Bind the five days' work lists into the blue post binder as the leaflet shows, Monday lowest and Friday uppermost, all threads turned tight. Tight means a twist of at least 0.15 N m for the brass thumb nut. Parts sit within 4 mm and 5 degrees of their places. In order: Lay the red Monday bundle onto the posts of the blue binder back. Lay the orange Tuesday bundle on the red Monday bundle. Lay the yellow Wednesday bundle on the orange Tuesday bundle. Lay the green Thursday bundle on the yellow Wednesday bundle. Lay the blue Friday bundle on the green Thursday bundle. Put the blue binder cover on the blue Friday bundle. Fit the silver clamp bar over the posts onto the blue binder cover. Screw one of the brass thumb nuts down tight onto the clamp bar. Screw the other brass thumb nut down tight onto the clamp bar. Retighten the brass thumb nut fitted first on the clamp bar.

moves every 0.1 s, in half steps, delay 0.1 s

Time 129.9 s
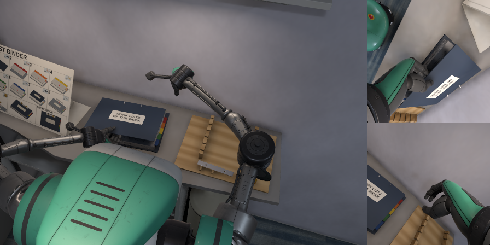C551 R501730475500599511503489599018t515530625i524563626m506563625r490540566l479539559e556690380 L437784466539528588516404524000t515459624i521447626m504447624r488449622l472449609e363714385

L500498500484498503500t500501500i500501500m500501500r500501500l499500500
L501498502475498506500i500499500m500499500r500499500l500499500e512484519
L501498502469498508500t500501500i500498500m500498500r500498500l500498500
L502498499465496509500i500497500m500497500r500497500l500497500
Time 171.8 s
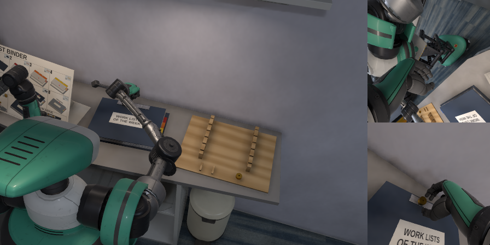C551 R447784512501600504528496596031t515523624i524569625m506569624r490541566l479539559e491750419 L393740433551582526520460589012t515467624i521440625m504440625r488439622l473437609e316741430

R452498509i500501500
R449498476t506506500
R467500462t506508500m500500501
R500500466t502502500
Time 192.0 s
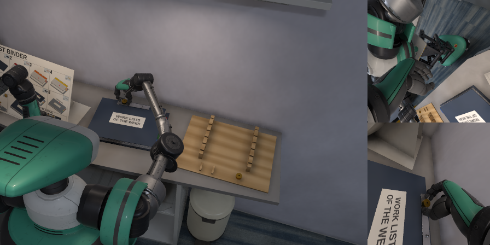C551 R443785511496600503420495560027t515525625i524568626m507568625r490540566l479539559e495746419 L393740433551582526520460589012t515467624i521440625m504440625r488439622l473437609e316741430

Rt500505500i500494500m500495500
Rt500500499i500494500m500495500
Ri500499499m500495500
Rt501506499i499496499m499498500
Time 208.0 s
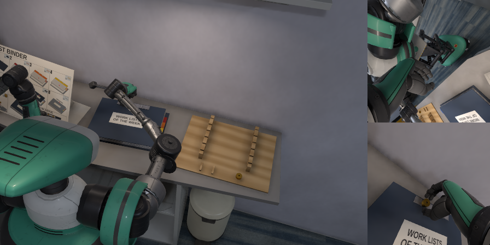C551 R444785510501600505522495598028t515525624i524568626m506569625r490540564l478539559e494749419 L393740433551582526520460589012t515467624i521440625m504440625r488439622l473437609e316741430

Rr500500502
R500494500t500498500i500503500m500502500r500500502
R498484501
R503468497t500498500
R518450484500498500500
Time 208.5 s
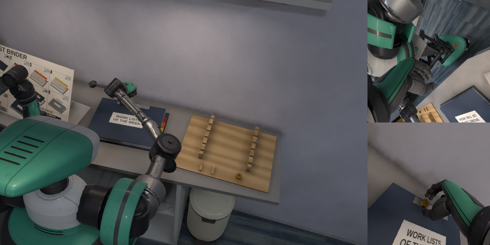C551 R444782510501600505521495598032t515523624i524571626m507570625r490540566l479539559e494747419 L393740433551582526520460589012t515467624i521440625m504440625r488439622l473437609e316741430

R542442468500496500500
R572452448500494500500
R594470433500494500500e603502449
R609488421498494501500
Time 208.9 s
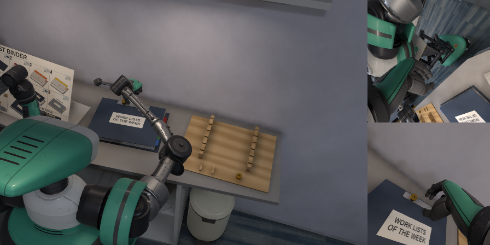C551 R456773501501600506518494598033t515523624i524571626m507571625r490540566l479539559e508747413 L393740433551582526520460589012t515467624i521440625m504440625r488439622l473437609e316741430

R615498418498494501500
R616504415
R614504416498496501500
R614506416498494501500e585490389
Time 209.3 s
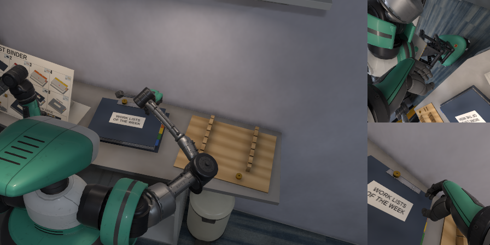C551 R479773485501600506515494599033t515523624i524571626m507571625r490540566l479539559e529749395 L393740433551582526520460589012t515467624i521440625m504440625r488439622l473437609e316741430

R615506418
R617504417498496501500
R616504415498494501500
R616502415
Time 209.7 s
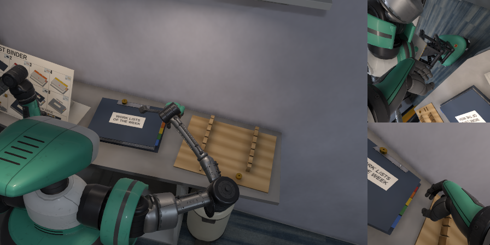C551 R499774471500600506512494599033t515523624i524571626m507571625r490540566l479539559e540746377 L393740433551582526520460589012t515467624i521440625m504440625r488439622l473437609e316741430

R614502416498496501500
R615502418498496501500
R615502418500494500500
R615502418
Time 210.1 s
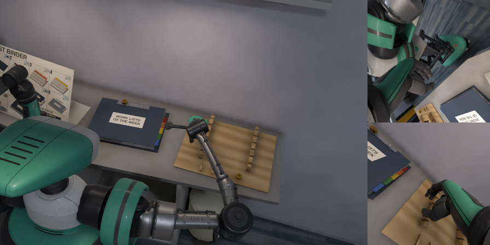C551 R524775452500600505508495600033t515523624i524571626m507571625r490540566l479539559e546732344 L393740433551582526520460589012t515467624i521440625m504440625r488439622l473437609e316741430

R614502416500496500500
R614502416498496501500e474442416
R613504418498496501500e473462427
R606504425500496500500e476476443
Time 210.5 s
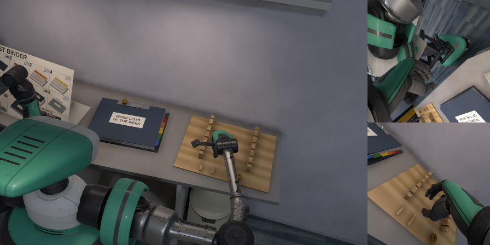C551 R547775436500600505505495600033t515523624i524571626m507571625r490540566l479539559e541720325 L393740433551582526520460589012t515467624i521440625m504440625r488439622l473437609e316741430

R594508431500496500500e481484460
R575512445e485486473
R556516457e491496484
R537516472
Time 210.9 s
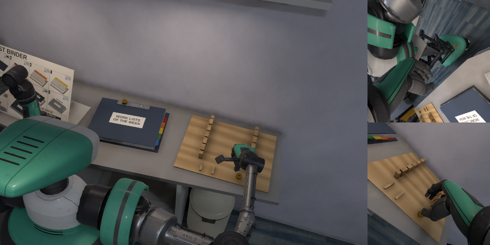C551 R562777425500600506503494600033t515523624i524571626m507571625r490540566l479539559e538718320 L393740433551582526520460589012t515467624i521440625m504440625r488439622l473437609e316741430

R524510484
R512506492
R503504497
hold
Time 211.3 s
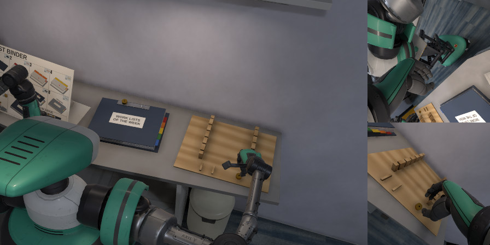C551 R566779422500600505503495600033t515523624i524571626m507571625r490540566l479539559e538718318 L393740433551582526520460589012t515467624i521440625m504440625r488439622l473437609e316742430

hold
hold
R498510501
R498524501499498498500
R499538503
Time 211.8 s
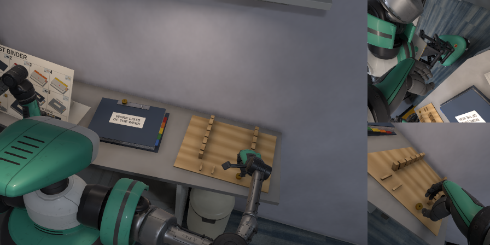C551 R566782422500600505503495600033t515523624i524571626m507571625r490540566l479539559e538718319 L393740433551582526520460589012t515467624i521440625m504440625r488439622l473437609e316742430

R501544504
R501542502
R500534500
R497524499
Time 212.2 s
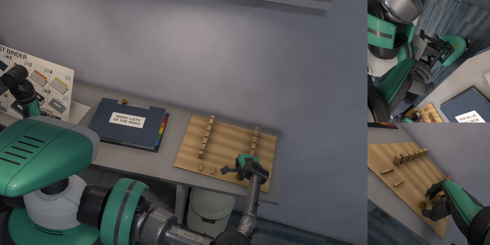C551 R566790423500600505502495600033t515523624i524571626m507571625r490540566l479539559e539720321 L393740433551582526520460589012t515467624i521440625m504440625r488439622l473437609e316742430

R500514500
R500508500
R500502500
hold
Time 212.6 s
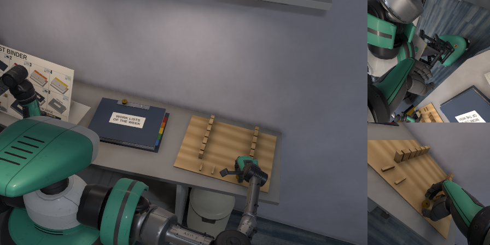C551 R566792423501600505503495600033t515523624i524571626m507571625r490540566l479539559e539720321 L393740433551582526520460589012t515467624i521440625m504440625r488439622l473437609e316742430

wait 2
R500500500
R502502499
R502506499
R500508500
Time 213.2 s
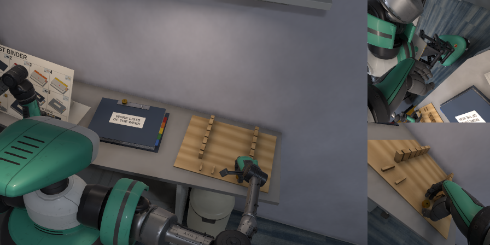C551 R566792423501600505503495600033t515523624i524571626m507571625r490540566l479539559e539720321 L393740433551582526520460589012t515467624i521440625m504440625r488439622l473437609e316742430

R500506500
R500506500
R500506500
R500500500
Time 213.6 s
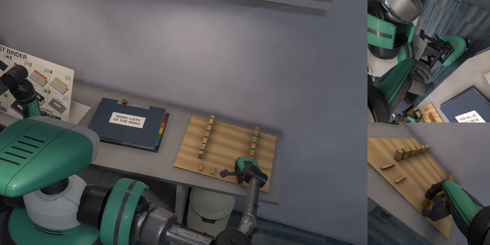C551 R566793423501600505503495600033t514523624i524571626m507571625r490540566l479539559e539720322 L393740433551582526520460589012t515467624i521440625m504440625r488439622l473437609e316742430

hold
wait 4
R500496500
R500494500
R500494500
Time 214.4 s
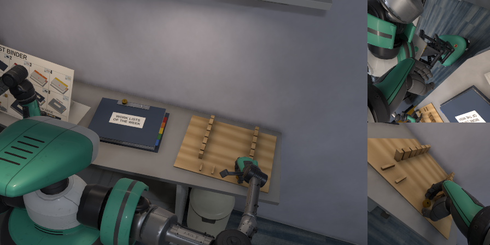C551 R566793423501600505502495600033t515523624i524571626m507571625r490540566l479539559e539720322 L393740433551582526520460589012t515467624i521440625m504440625r488439622l473437609e316742430

hold
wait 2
Rt500505500i500494500m500495500
hold
Ri500494500m500495500
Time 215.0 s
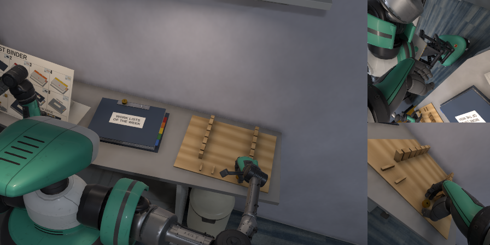C551 R566793423501600505503495600028t515525624i524568626m507568625r490540566l479539559e539720321 L393740433551582526520460589012t515467624i521440625m504440625r488439622l473437609e316742430

Rt500504500i500494500m500495500
Rt500504500i500494500m500495500
Rt500501500i500493500m500495500
Rt500499500i500499499m500495500
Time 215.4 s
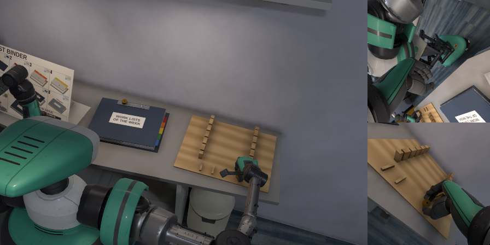C551 R566793423501600505503495600019t515528624i524563626m506563625r490540566l479539559e539720321 L393740433551582526520460589012t515467624i521440625m504440625r488439622l473437609e316742430

Rt501505499i499496498m500499499
Rt501513497i499494498m500497498r500500498l500500499
Rt502519495i498492498m499496497r500500497l501500497
Rt501514496i499493498m499496498r500500497
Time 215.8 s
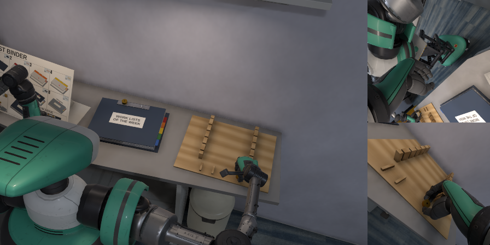C551 R566793423501600505503495600018t515528624i524561626m507561625r490540566l479539559e539720321 L393740433551582526520460589012t515467624i521440625m504440625r488439622l473437609e316742430

Ri498491497m500495498r500500497l501501497
Rr500500497
Rt502513496r500500497l500500498
Rt502514496r500500497l500500498
